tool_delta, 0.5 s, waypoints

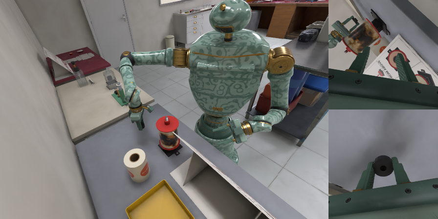R -196 606 624, 1 100 0, -8 0 -100, 36. L 204 608 506, -95 31 -3, 23 63 -75, 56. Base. Camera 1457, -6 63 78, 99 10 0

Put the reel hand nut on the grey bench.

R488482572500500523490 L463460537501512600500 B500500500
